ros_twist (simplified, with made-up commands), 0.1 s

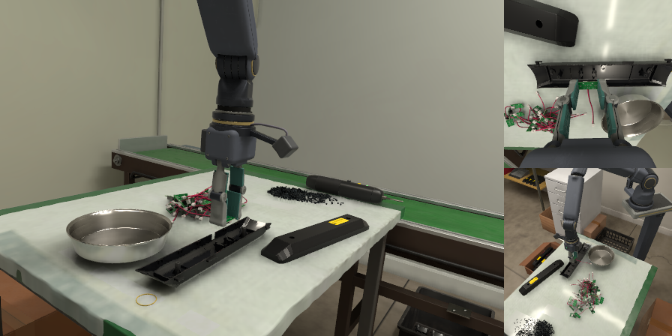R 534 110 64, -1 1 -100, -70 -71 0, 31. Camera 407 -451 261, 27 94 -21, 96 -26 8

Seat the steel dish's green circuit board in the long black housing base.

twist: {linear: {x: 0.001, y: 0.001, z: -0.059}, angular: {x: 0.00, y: 0.00, z: 0.00}}
gripper: {position: 0.001}
